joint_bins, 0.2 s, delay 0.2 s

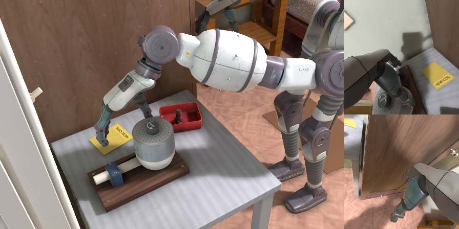R joints -5 33 -29 142 -13 -99 65, 359 -193 884, 0 0 -100, 89 -47 0, 119, tips 21 -14 152, 30 130 154, 6 130 155. L joints 46 22 -27 82 14 -77 34, 835 231 943, 1 0 -100, -98 -22 -1, 119, tips 27 13 152, 30 -125 155, 6 -131 155. Torso joints 567. Base. Camera 951 1018 1659, -23 -72 -66, -94 35 -6

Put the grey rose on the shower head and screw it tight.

128 128 128 128 128 128 128 255 128 128 128 128 128 128 128 128 128 121 134 133 137 129 124 131 255 128 128 128 128 128 128 128 128 128 128 128 128 128
